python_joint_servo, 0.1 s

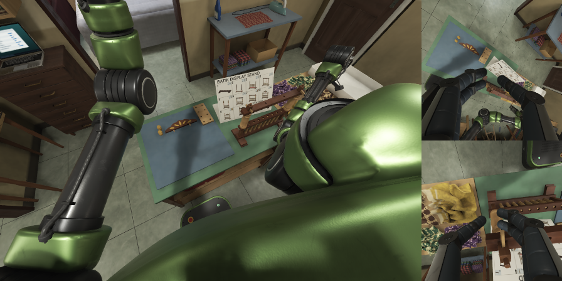R joints 59 41 88 -18 -96 -155, 373 -766 304, 2 6 -100, 3 100 6, 18, tips 0 -18 146, 12 17 147, -12 17 147. L joints -30 86 83 21 -109 162, 604 -128 764, 34 -20 -92, 41 -85 34, 18, tips 0 18 146, 12 -17 147, -12 -17 146. Torso joints 665. Base. Head -26 61. Camera 93 -32 852, 43 -21 -88, -43 -90 0
right.servo_j([1.035, 0.714, 1.535, -0.313, -1.676, -2.697])
right.gripper.move(0.018)
right.move_thumb(0.000, -0.018, 0.146)
right.move_index(0.012, 0.017, 0.147)
right.move_middle(-0.012, 0.017, 0.147)
left.servo_j([-0.528, 1.498, 1.454, 0.360, -1.899, 2.821])
left.gripper.move(0.018)
left.move_thumb(0.000, 0.018, 0.146)
left.move_index(0.012, -0.017, 0.147)
left.move_middle(-0.012, -0.017, 0.146)
torso.move(0.665)
base.move(0.000, 0.000, 0.000)
head.move(-0.449, 1.067)

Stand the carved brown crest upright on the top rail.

right.servo_j([1.020, 0.728, 1.511, -0.322, -1.671, -2.682])
right.move_index(0.012, 0.016, 0.147)
left.move_thumb(0.000, 0.019, 0.146)
head.move(-0.447, 1.067)
